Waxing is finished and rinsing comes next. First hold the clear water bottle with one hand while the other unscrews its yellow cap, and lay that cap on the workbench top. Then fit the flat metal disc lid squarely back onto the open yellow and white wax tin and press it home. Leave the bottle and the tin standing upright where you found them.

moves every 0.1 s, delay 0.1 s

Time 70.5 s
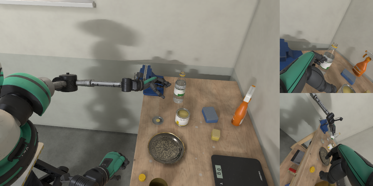C542 R481683347538591517519474595026t515518624i515575626m507544574r490540566l479539559e420641242 L534684458579552467456511411081t515502624i521408626m504404626r488407622l472407608e403674471

L489510473511514522500t500495500i500500499r500503500
L489513473511514522500t500498500m501500500
L490517473511514522500t500491501i500505501m500502500
L491519473510514522500t500499500i500502500
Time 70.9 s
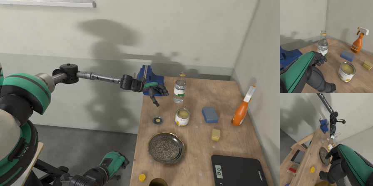C542 R481683347538591517519474595026t515518624i515575626m507544574r490540566l479539559e420641242 L529691446553577465437508423074t515497625i521409626m504407626r488409622l472407608e407666473

L492522476509513519500t500490500i500505500m500503500
L494525480507510515500t501479498i500511499m500506499
L495525487505506510500t500503500i500498500m500501500
L497521493
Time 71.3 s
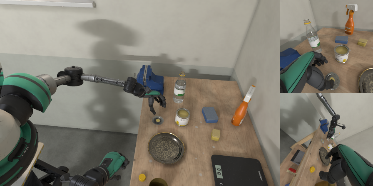C542 R481683347538591517519474595026t515518624i515575626m507544574r490540566l479539559e420641242 L525701438530590468426501433052t515482625i521417625m504412625r488409622l472407608e413669469

L498514498
Lt500506499
L500501500
hold
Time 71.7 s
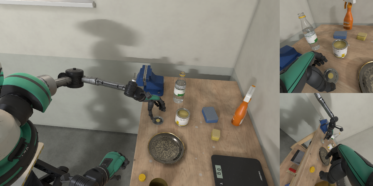C542 R481683347538591517519474595026t515518624i515575626m507544574r490540566l479539559e420641242 L525705438529590468425500434072t515497624i521410626m504410625r488409622l472407608e413670469

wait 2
Lt500502500i499498500m500505499r500501500
Lt500506500i498493500m500523491r500516497l501508502
L500499500t500512500i496488499m501538473r501541480l504532499
Lt500513499i495489499m502538459r502547455l507552479
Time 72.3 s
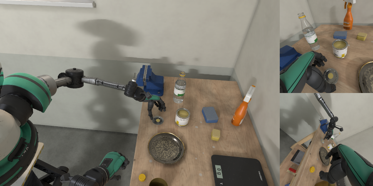C542 R481683347538591517519474595026t515518624i515575626m507544574r490540566l479539559e420641242 L525705438529590468425500433070t515503624i519402626m504434615r488429617l473419610e413670469

Li496492498m503523460r502531451l506544455
Lt500504499i498497499r501511469l502521457
Lr501501490l499501474
Lm500500497r500500498l500498493
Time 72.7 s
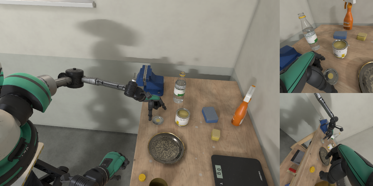C542 R481683347538591517519474595026t515518624i515575626m507544574r490540566l479539559e420641242 L525705438529590468425500433071t515512623i515396624m506457576r490460570l479463566e413670469

L500500500t500498501i500503501r500499496l501499496
L500502500t500492501i500509501l501500497
L500505499t500488501i500512501r500500497
L500508499t500487501i500512500
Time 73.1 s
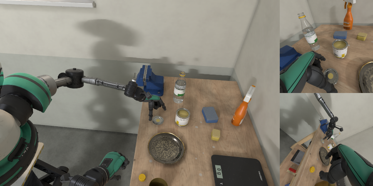C542 R481683347538591517519474595026t515518624i515575626m507544574r490540566l479539559e420641242 L525706438529590468425500433061t515506624i515404625m506456575r490460566l479461560e413671468

L500510498i500505500
L500510498i500505500
L500511499t500497498
L500511500t500502500i500507500m500500499e501500500
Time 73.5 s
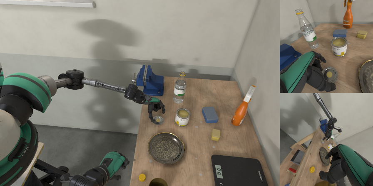C542 R481683347538591517519474595026t515518624i515575626m507544574r490540566l479539559e420641242 L525709437529590468425500434048t515496625i515411625m506456575r490460566l479461560e413672468

L500511499t501488500i501517499m500500497r500500498l500499498
L500509500t500501500i500501500m499500500r500499500l501500500
L500509499t500499499i500495500m500500501r500500501l500500501
L500505500r500500501l500500501
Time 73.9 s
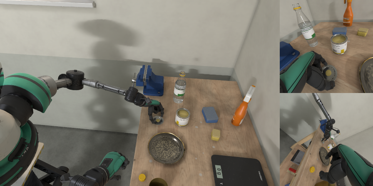C542 R481683347538591517519474595026t515518624i515575626m507544574r490540566l479539559e420641242 L525714437529590468425500433042t515493625i515417625m506456574r490460566l479461559e413673468

Li500496500
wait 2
L500500500
L500501500
L500502500
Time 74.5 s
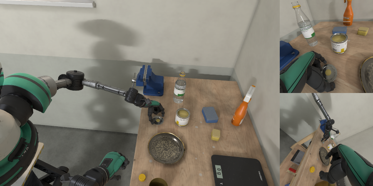C542 R481683347538591517519474595026t515518624i515575626m507544574r490540566l479539559e420641242 L525715437529590468425500433044t515494624i515413625m506456574r490460566l479461560e413673467

L499502500
Lt500494500i500505500
L500500500
Li500505500
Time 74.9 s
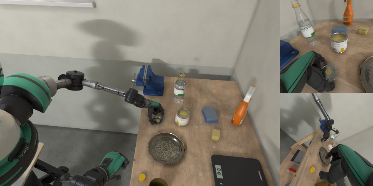C542 R481683347538591517519474595026t515518624i515575626m507544574r490540566l479539559e420641242 L525715437529590468425500433038t515490624i515417625m506456574r490460566l479461560e413673467

L500500500t500496500i500505500
Lt500496500i500505500
Li500505500
Lt500500501i500501500
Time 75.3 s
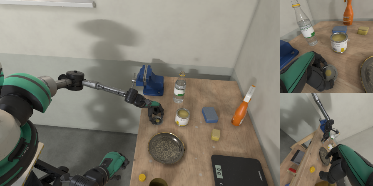C542 R481683347538591517519474595026t515518624i515575626m507544574r490540566l479539559e420641242 L525715437529590468425500433034t515487625i515421625m506456574r490460566l479461560e413674467

L500500500t500496500i500505500m500500499r500500499l500500499
L500501500t501492499i501509499m500500497r500500497l500500497
L500502500l501500497
L500503500m500500497r500500497
Lm500500497r500500497l501499498
L499503499500501501500m500500497l501500498
Lm500500497r500500497l500500498
Lm500500497r500500497l500500498
